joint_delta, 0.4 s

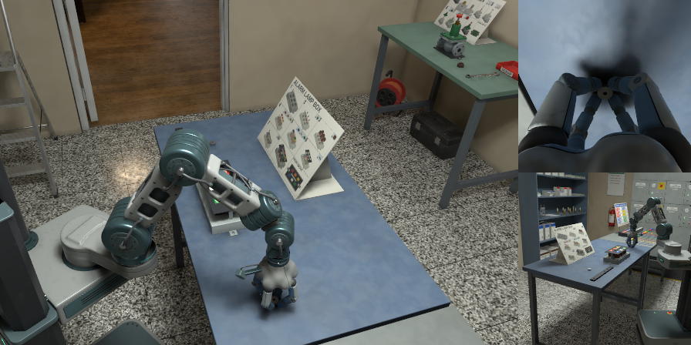R joints 76 -24 26 113 0 41 -67, 324 -446 19, 0 0 -100, 96 26 0, 22, tips 0 -20 158, 21 0 159, 0 22 159, -21 0 159. Torso joints 594. Base. Camera -320 -921 1045, 61 52 -60, 67 -75 3

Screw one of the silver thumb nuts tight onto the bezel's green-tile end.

R499499494501500505502482t500513493i482500490m500481489r517500490 B500500500
